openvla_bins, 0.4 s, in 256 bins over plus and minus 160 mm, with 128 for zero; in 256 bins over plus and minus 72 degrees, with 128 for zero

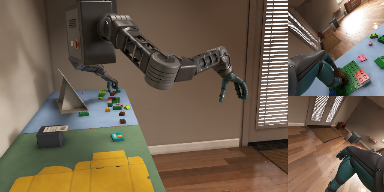R 394 8 1259, 3 97 23, 89 -13 43, 96, tips 15 -12 123, 21 106 124, 4 106 125, -13 107 122. L -242 -30 2212, 4 97 24, -100 6 -6, 16, tips 15 -24 124, 15 -65 125, 7 -45 63, -10 -43 55. Base. Camera 1334, -3 -97 -23

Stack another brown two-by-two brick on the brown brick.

128 128 128 128 128 128 255 128 128 128 128 128 128 128 128 128 128 128 128 129 140 132 128 128 129 2 128 128 128 128 128 128 128 128 128 128 128 128 128 128 128
